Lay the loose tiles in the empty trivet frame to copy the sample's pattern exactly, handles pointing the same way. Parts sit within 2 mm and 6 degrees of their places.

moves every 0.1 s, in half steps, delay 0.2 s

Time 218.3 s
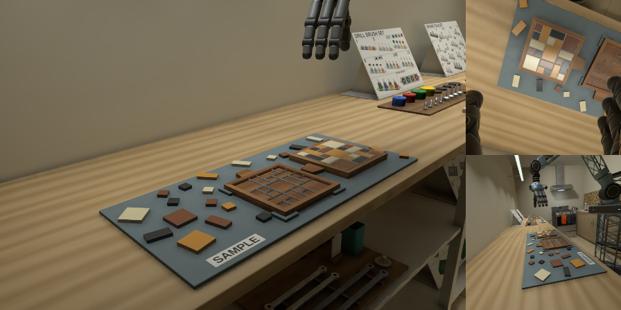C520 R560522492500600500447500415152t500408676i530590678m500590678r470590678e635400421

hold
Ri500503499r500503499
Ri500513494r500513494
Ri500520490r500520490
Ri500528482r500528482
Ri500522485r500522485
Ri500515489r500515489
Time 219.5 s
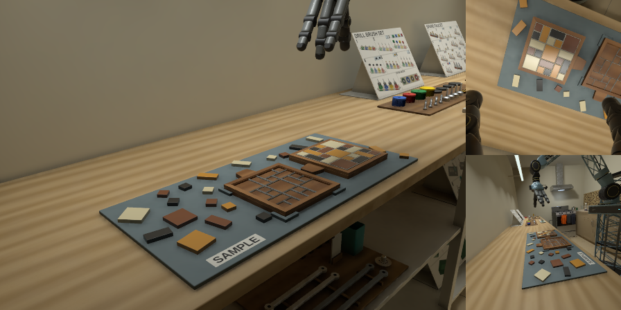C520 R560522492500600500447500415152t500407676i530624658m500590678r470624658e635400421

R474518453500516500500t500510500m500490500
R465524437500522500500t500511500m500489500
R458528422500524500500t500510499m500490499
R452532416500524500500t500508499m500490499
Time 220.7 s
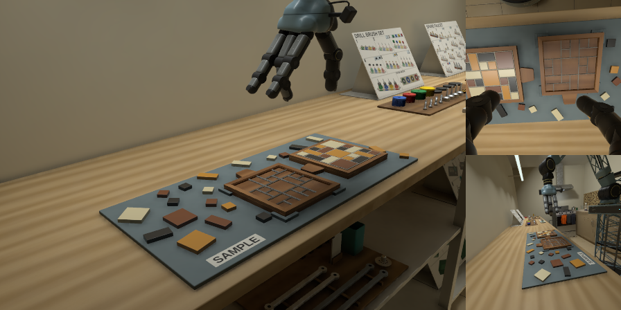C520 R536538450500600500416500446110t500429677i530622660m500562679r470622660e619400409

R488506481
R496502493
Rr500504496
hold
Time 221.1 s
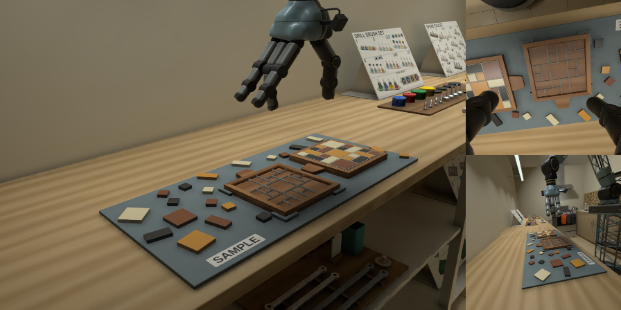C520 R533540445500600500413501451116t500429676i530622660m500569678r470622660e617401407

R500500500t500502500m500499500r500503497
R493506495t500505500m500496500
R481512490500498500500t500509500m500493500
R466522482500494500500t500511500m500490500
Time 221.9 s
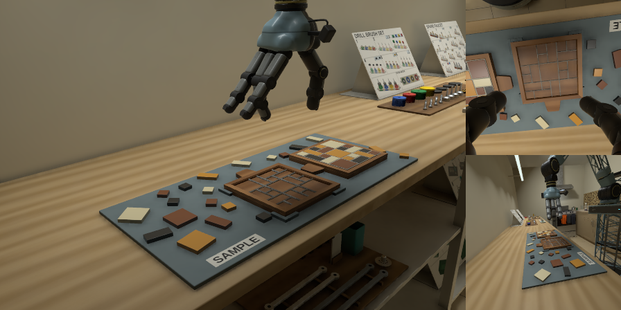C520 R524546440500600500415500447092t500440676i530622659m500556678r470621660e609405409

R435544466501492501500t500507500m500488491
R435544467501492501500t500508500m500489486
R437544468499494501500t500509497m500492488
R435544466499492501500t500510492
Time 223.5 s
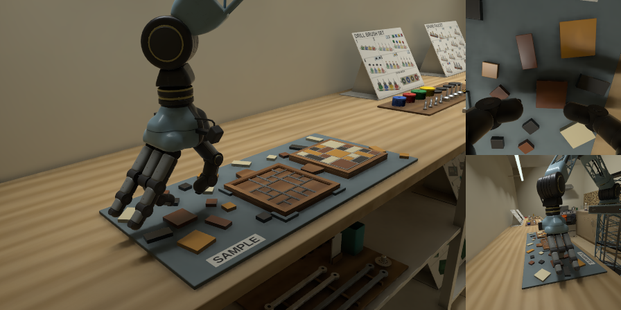C520 R474581414501600500429500430047t500464658i530621660m500534660r470624658e566443407

R495502497
Ri500503497
hold
hold
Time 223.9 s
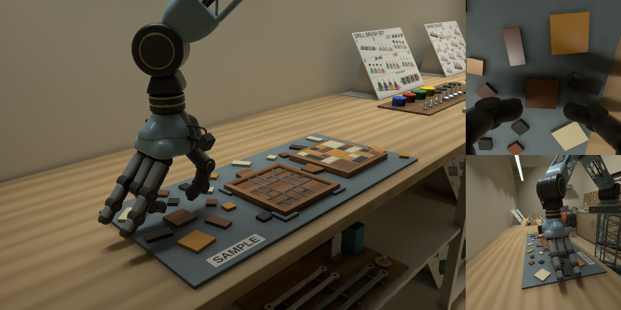C520 R472582413500600500429500430047t500464658i530619662m500534660r470624657e565444406

R501506501i500503497
R503518503
R503526503i500503497
R501528501i500507494
R500518500
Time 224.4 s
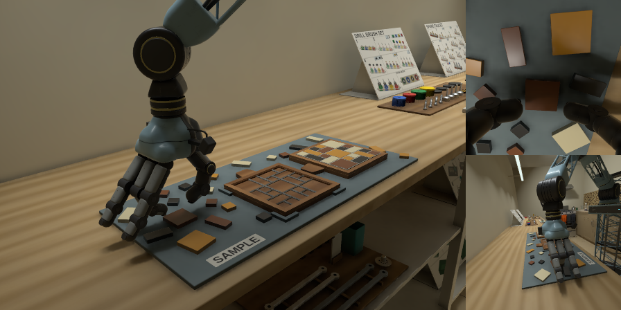C520 R472585413500600500429500430047t500464658i530617663m500534660r470624657e564446407

R500508500
hold
hold
hold
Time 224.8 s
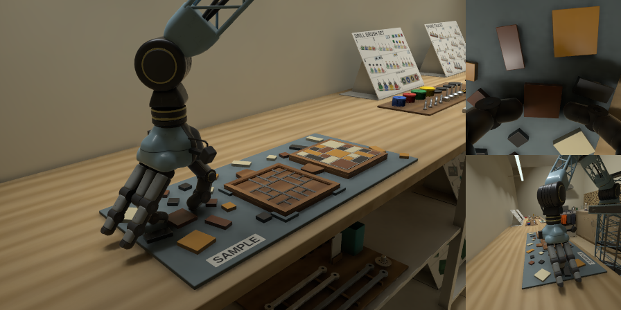C520 R472588413500600500429500430047t500464658i530625657m500534660r470624657e563447407

R500502500
R500504500
R500506500
R500504500
R500504500
R500506500
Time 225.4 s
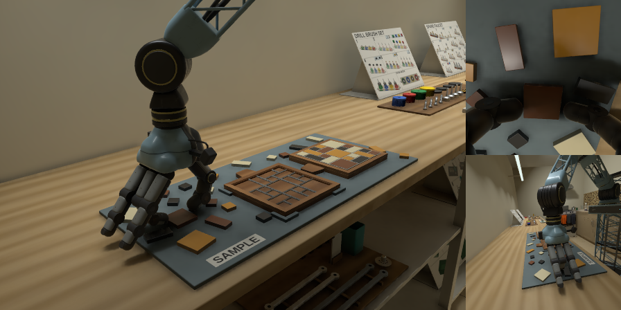C520 R472589413500600500429500430047t500464658i530625657m500534660r470624657e563448407

R501508501
R501506501
R500506500
R500506500
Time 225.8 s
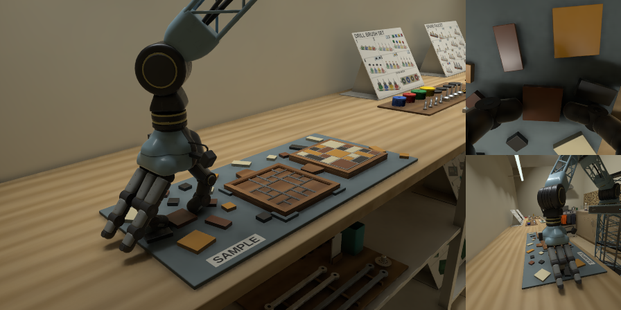C520 R472590413500600500429500430047t500464658i530625657m500534660r470624657e562449407

R500500500
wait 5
R501496499
R503492497500502500500
R503492497
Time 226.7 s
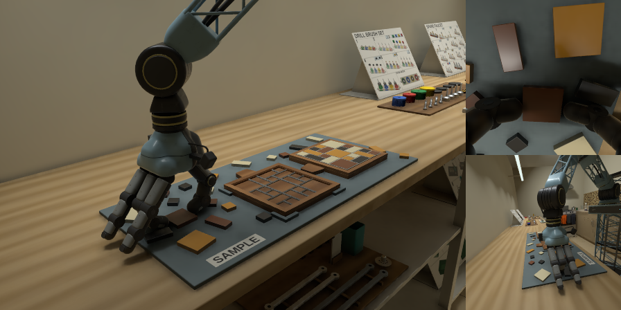C520 R472590413500600500429500430047t500464658i530625657m500534660r470624657e562449407

hold
R500498500
hold
hold
hold
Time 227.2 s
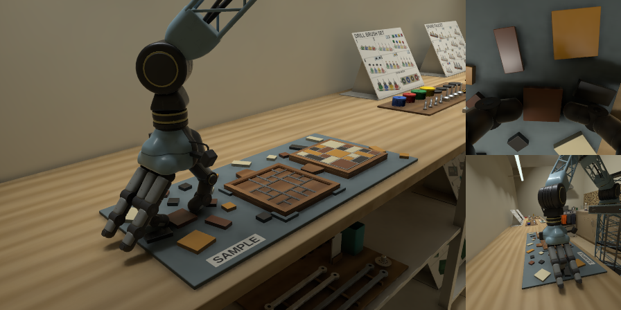C520 R472589413500600500428500430047t500464658i530625657m500534660r470624657e563448406

R500500500t500501500m500498500
Rt500504500m500495500
hold
Rm500495500
Rt500504500m500495500
Rt500501500m500495500
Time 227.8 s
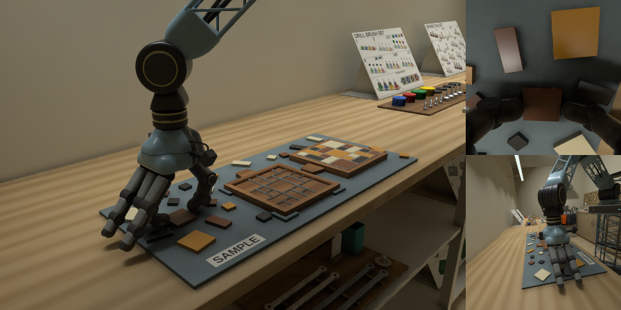C520 R472589413500600500428500430040t500466658i530625657m500530660r470624657e563448406

Rm500499500
Rt500502499i500498502m500498499r500497502
Ri500496503r500496503
Ri500496504r500495504
R500498500r500495504
R500488500i500496503r500495504
R501474501
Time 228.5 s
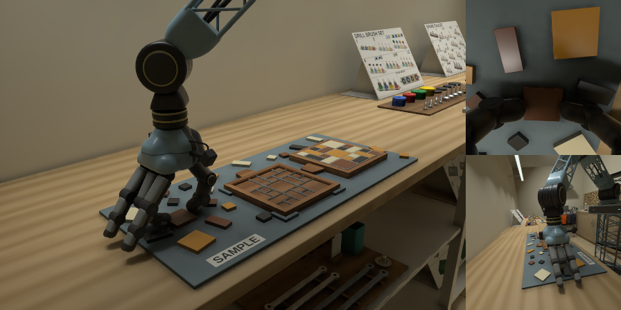C520 R472589413500600500428500430038t500467658i530621660m500529660r470620661e563448406

R511456509
R524444521500502500500i500498502
R547452541
R567468558500502500500
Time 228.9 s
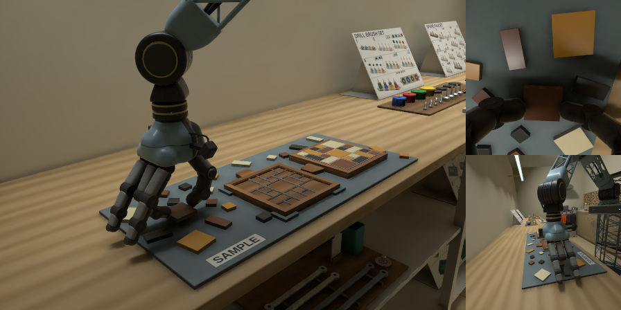C520 R473583414500600500428500430038t500467658i530617663m500529660r470616664e567442407

R578488570500504500500i500502498
R579496571
R579500571499504499500
R578502570i500499501
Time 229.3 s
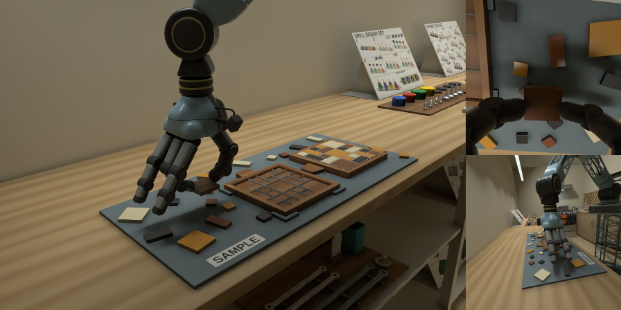C520 R487577426499600500427499432038t500467658i530617664m500529660r470616664e577433414

R570512561
R554520546499502499500
R532526527i500500499
R516524515i500502498
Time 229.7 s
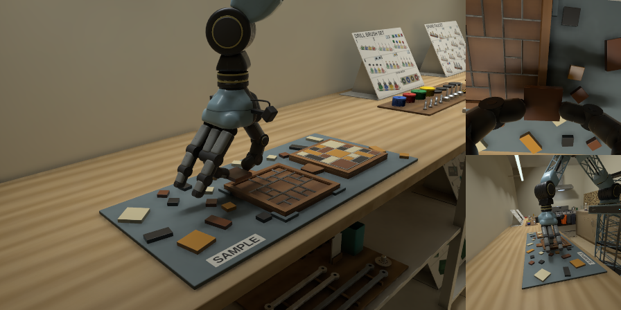C520 R502579439499600499426499433038t500467658i530617663m500529660r470616664e584430421

Ri500501499
R500504500i500498501
hold
hold
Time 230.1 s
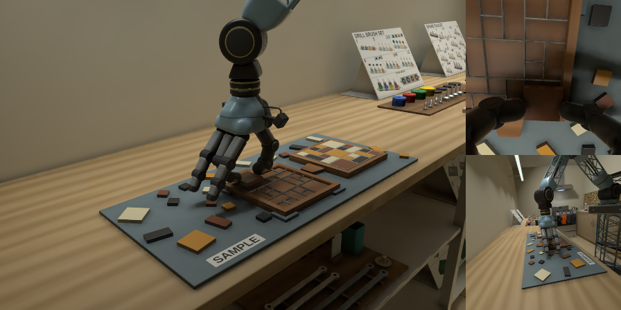C520 R505583442500600499425499434038t500467658i530618662m500529660r470616664e584431422

R500506500503502500500
R501510499
R501514499
R501514501
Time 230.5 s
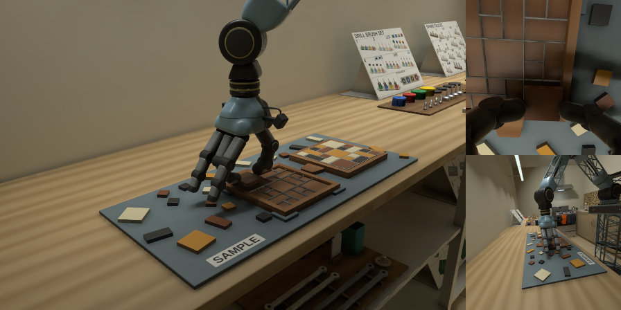C520 R505583442500600500425500434038t500467658i530615664m500529660r470616664e583431422

R501510501
R499506499
hold
hold
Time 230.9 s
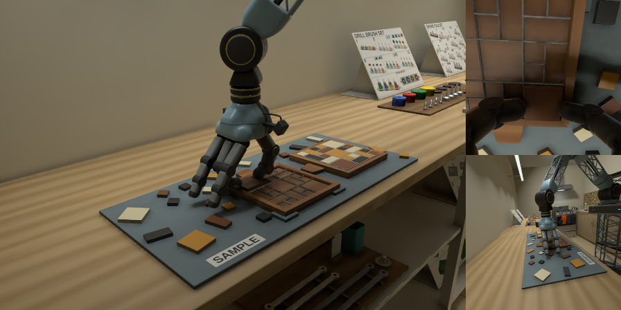C520 R505586442500600500425500434038t500467658i530615664m500529660r470616664e582433422

hold
R500498500t500501499
R500496500t500501500m500499500
R500484500t500499500m500501500
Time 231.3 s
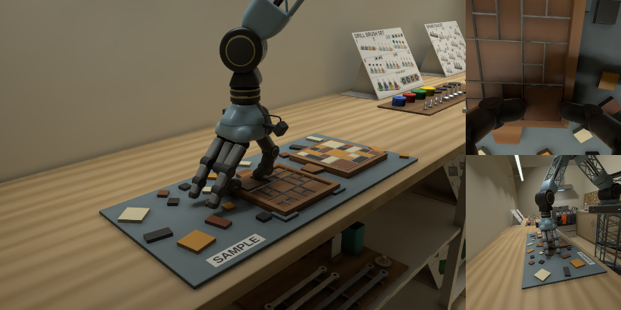C520 R505586442500600500425500434038t500467658i530615664m500529660r470616664e582433422

R496474498500498500500
R478466490500492500500t500498500i500501499m500503500r500501499
R454466479500482500500t500496500i500505496m500505500r500505496
R427476466500474500500t500497500i500507495r500507495
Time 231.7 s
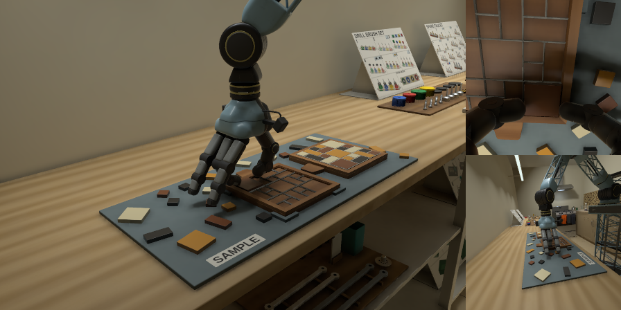C520 R504582442500600500425500433039t500467658i530615664m500529660r470616664e584431421

R407488459500468500500r500507495
R399498456500466500500i500505496
R399500456500466500500i500503497r500501499
R401500455500468500500r500501499
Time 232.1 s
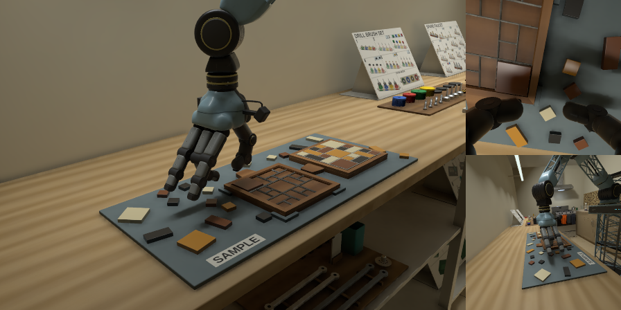C520 R489578435500600500440500420047t500464658i530622659m500534660r470624658e576437419

R399500456501468501500
R398502454500468503500i500501499r500503497
R401502455500468503500
R414506461500470503500
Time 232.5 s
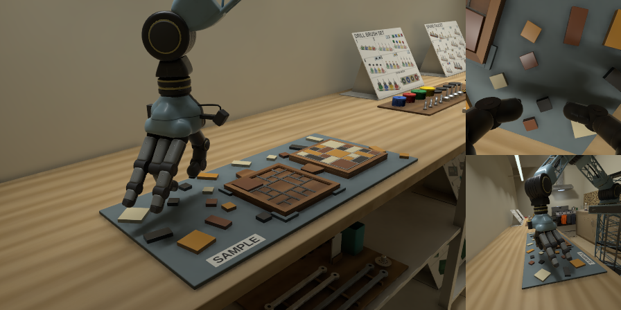C520 R468578426500600500460500408047t500464658i530624657m500534660r470623659e565451415

R430512469501474501500
R456516480501480501500
R474518489501486501500
R490512495
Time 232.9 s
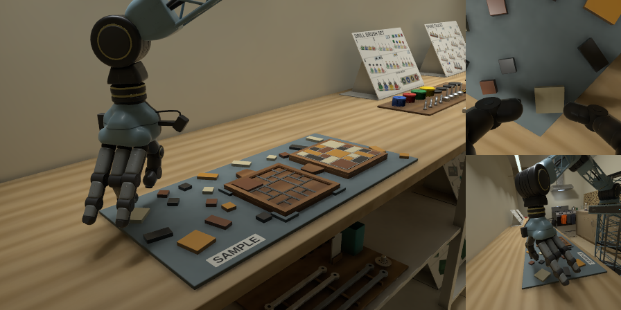C520 R451580418500600499479500402047t500464658i530624657m500534660r470623659e556464411

hold
R501500501499500501500
hold
hold
